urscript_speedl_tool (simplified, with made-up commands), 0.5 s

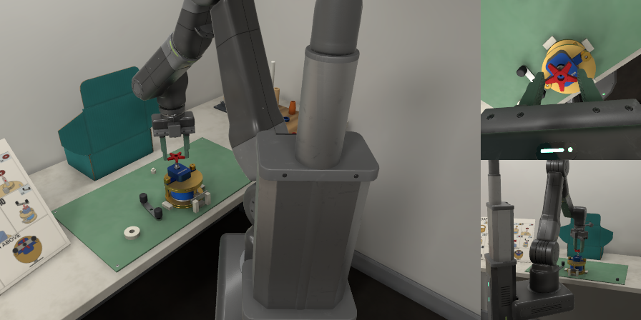R -173 566 938, 0 100 0, 97 0 23, 49. Base. Camera 703, 1 53 85, 100 -2 0

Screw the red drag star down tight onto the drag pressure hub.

speedl(in_tool([-0.002, -0.001, 0.022, 0.00, 0.00, 0.00]), a=5)
rq_move(167)
set_base([0.000, 0.000, 0.000])
